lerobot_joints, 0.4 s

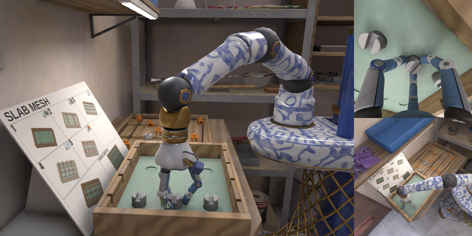R joints -53 64 -12 52 13 65 37, 482 465 32, -1 2 -100, 100 8 0, 33, tips 0 -24 146, 22 13 146, -20 13 146. Torso joints 527. Base. Camera 448 1049 390, 5 -96 -26, -100 -5 1
{"j1.pos": -52.5, "j2.pos": 63.8, "j3.pos": -12.1, "j4.pos": 51.5, "j5.pos": 12.9, "j6.pos": 65.4, "j7.pos": 37.0, "grip.pos": 23, "thumb_x.pos": 0.0, "thumb_y.pos": -23.9, "thumb_z.pos": 145.9, "index_x.pos": 22.1, "index_y.pos": 12.7, "index_z.pos": 146.1, "middle_x.pos": -20.0, "middle_y.pos": 12.7, "middle_z.pos": 145.6, "t1.pos": 526.8, "forward.pos": 0.0, "left.pos": 0.0, "turn_left.pos": 0.0}

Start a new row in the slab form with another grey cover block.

{"j1.pos": -52.2, "j2.pos": 58.0, "j3.pos": -12.3, "j4.pos": 54.1, "j5.pos": 12.2, "j6.pos": 68.5, "j7.pos": 36.4, "grip.pos": 31, "thumb_x.pos": 0.0, "thumb_y.pos": -29.5, "thumb_z.pos": 145.9, "index_x.pos": 26.2, "index_y.pos": 14.7, "index_z.pos": 146.1, "middle_x.pos": -26.3, "middle_y.pos": 15.4, "middle_z.pos": 146.5, "t1.pos": 527.0, "forward.pos": 0.0, "left.pos": 0.0, "turn_left.pos": 0.0}
